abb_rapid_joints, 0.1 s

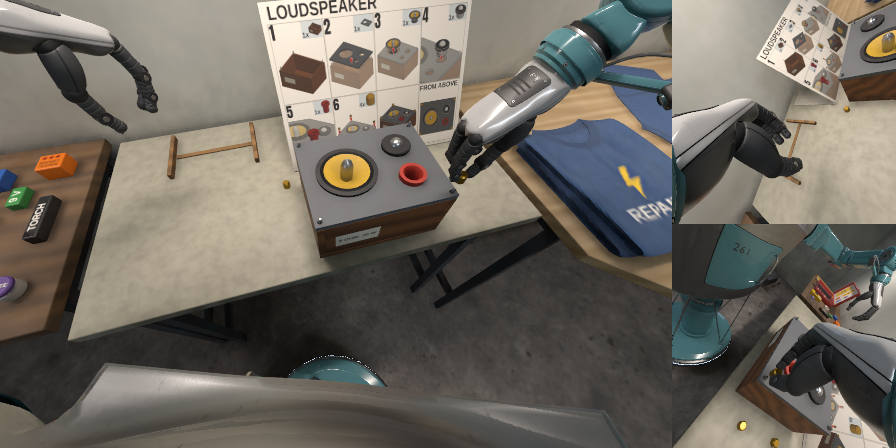R joints 110 52 -83 104 126 -79 -57, 460 -164 158, 0 0 -100, -34 94 0, 4, tips 15 33 125, 16 59 126, 6 45 64. L joints 100 79 -59 122 89 -79 24, 485 319 214, 0 0 -100, -94 34 0, 35, tips 15 -22 125, 21 -72 125, 4 -72 125. Torso joints 170. Base. Camera 198 5 425, 51 4 -86, 8 -100 0
T_ROB_R: MoveAbsJ [109.8,51.6,-83.3,104.2,126.0,-78.6,-57.3], vmax, fine, tool0;
T_ROB_R: g_MoveTo 3.8;
T_ROB_R: Set_thumb [15.1,33.1,124.5];
T_ROB_R: Set_index [15.6,58.9,126.1];
T_ROB_R: Set_middle [6.4,44.9,63.6];
T_ROB_L: MoveAbsJ [100.5,79.1,-58.7,122.1,89.2,-79.0,24.0], vmax, fine, tool0;
T_ROB_L: g_MoveTo 35.0;
T_ROB_L: Set_thumb [15.3,-21.9,124.7];
T_ROB_L: Set_index [20.9,-71.8,125.4];
T_ROB_L: Set_middle [4.1,-72.0,125.1];
Set_torso [169.6];
Set_base [0.0,0.0,0.0];

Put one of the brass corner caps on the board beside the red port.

T_ROB_R: MoveAbsJ [109.0,51.9,-83.5,104.7,125.5,-78.0,-57.5], vmax, fine, tool0;
T_ROB_R: g_MoveTo 0.0;
T_ROB_R: Set_thumb [15.5,41.2,122.5];
T_ROB_R: Set_index [16.8,51.0,123.8];
T_ROB_R: Set_middle [6.4,44.8,63.4];
T_ROB_L: g_MoveTo 35.5;
T_ROB_L: Set_thumb [15.3,-21.4,124.6];
T_ROB_L: Set_index [20.8,-71.9,125.3];
T_ROB_L: Set_middle [4.0,-72.5,125.4];
